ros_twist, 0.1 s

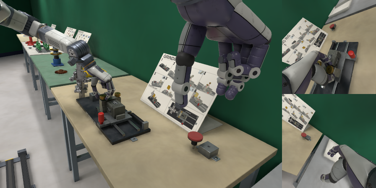R 500 -328 366, 0 0 -100, 98 17 0, 71, tips 15 4 124, 23 90 126, 6 90 125, -10 41 66, -22 39 59. L 437 271 119, -1 -1 -100, -89 46 1, 29, tips 15 -24 124, 23 -69 125, 7 -69 125, -10 -40 66, -22 -39 60. Base. Camera 328 -535 466, 32 87 -38, 94 -33 4

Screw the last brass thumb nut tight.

right_twist: {linear: {x: 0.000, y: 0.000, z: 0.000}, angular: {x: 0.00, y: 0.00, z: 0.00}}
right_gripper: {position: 0.071}
right_thumb: {thumb_x: 0.000, thumb_y: 0.000, thumb_z: 0.000}
right_index: {index_x: 0.000, index_y: 0.000, index_z: 0.000}
right_middle: {middle_x: 0.000, middle_y: 0.000, middle_z: 0.000}
right_ring: {ring_x: 0.000, ring_y: 0.000, ring_z: 0.000}
right_little: {little_x: 0.000, little_y: 0.000, little_z: 0.000}
left_twist: {linear: {x: 0.004, y: 0.006, z: -0.001}, angular: {x: 0.01, y: -0.03, z: 1.90}}
left_gripper: {position: 0.029}
left_thumb: {thumb_x: 0.000, thumb_y: 0.000, thumb_z: 0.000}
left_index: {index_x: 0.000, index_y: 0.000, index_z: 0.000}
left_middle: {middle_x: 0.000, middle_y: 0.000, middle_z: 0.000}
left_ring: {ring_x: 0.000, ring_y: 0.000, ring_z: 0.000}
left_little: {little_x: 0.000, little_y: 0.000, little_z: 0.000}
cmd_vel: {linear: {x: 0.000, y: 0.000}, angular: {z: 0.00}}
